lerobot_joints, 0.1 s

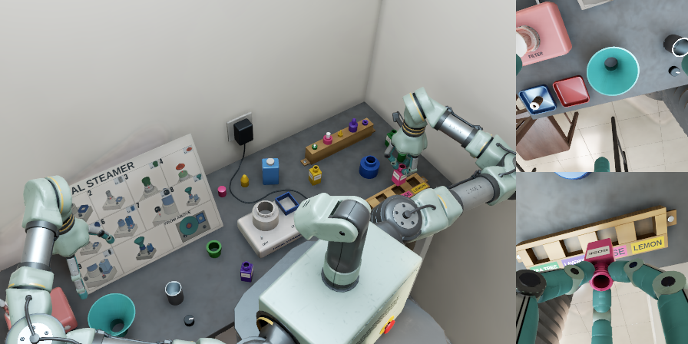R joints 113 114 -103 120 -139 127 -69, 206 -558 138, 0 1 -100, -86 -51 0, 15, tips 0 -16 146, 13 7 146, -13 8 146. L joints 111 46 -96 91 -118 123 -88, 514 286 285, 0 0 -100, 0 -100 0, 142, tips 0 82 147, 71 -41 147, -71 -41 147. Torso joints 403. Base. Camera -239 459 1378, 45 -45 -77, -72 -70 -2
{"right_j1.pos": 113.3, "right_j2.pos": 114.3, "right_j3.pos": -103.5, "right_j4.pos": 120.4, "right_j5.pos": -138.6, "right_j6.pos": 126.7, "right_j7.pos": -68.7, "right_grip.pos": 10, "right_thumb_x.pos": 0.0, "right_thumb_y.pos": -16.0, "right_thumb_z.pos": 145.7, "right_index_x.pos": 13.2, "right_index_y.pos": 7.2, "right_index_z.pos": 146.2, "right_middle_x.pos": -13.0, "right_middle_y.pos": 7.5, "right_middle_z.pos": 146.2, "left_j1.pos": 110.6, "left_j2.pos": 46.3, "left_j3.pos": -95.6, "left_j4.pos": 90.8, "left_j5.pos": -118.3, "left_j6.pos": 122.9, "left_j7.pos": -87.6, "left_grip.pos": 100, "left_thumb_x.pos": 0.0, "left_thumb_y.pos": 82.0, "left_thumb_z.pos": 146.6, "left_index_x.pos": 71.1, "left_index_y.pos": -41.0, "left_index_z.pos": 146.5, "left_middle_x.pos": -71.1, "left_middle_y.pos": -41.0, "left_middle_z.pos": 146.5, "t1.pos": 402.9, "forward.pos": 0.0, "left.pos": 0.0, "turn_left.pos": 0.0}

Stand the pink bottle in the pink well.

{"right_j1.pos": 115.0, "right_j2.pos": 116.9, "right_j3.pos": -109.7, "right_j4.pos": 118.8, "right_j5.pos": -139.5, "right_j6.pos": 120.6, "right_j7.pos": -69.7, "right_grip.pos": 0, "right_thumb_x.pos": 0.0, "right_thumb_y.pos": -4.3, "right_thumb_z.pos": 139.8, "right_index_x.pos": -3.4, "right_index_y.pos": -1.7, "right_index_z.pos": 136.6, "right_middle_x.pos": 2.5, "right_middle_y.pos": -1.4, "right_middle_z.pos": 136.6, "left_j1.pos": 110.8, "left_j2.pos": 46.2, "left_j3.pos": -95.7, "left_j4.pos": 90.6, "left_j5.pos": -118.2, "left_j6.pos": 123.1, "left_j7.pos": -87.8, "left_grip.pos": 100, "left_thumb_x.pos": 0.0, "left_thumb_y.pos": 82.0, "left_thumb_z.pos": 146.6, "left_index_x.pos": 71.1, "left_index_y.pos": -41.0, "left_index_z.pos": 146.5, "left_middle_x.pos": -71.1, "left_middle_y.pos": -41.0, "left_middle_z.pos": 146.5, "t1.pos": 401.0, "forward.pos": 0.0, "left.pos": -0.1, "turn_left.pos": 0.0}
